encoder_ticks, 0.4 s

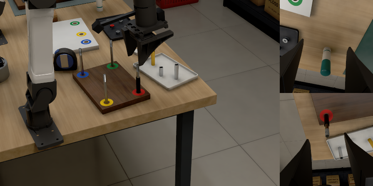R joints -4 7 93 75 89 -6, 339 -320 135, 8 1 -100, -4 100 1, 59. L joints 0 26 73 82 87 -2, 398 294 122, -2 -5 -100, 4 100 -5, 75. Camera -127 -1314 752, 36 75 -56, 89 -45 -2
2008,2127,3110,2904,3063,1979,59,2046,2341,2878,2985,3037,2022,75

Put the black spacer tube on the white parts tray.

2011,2152,3217,2777,3066,1980,28,2046,2341,2878,2985,3037,2022,75
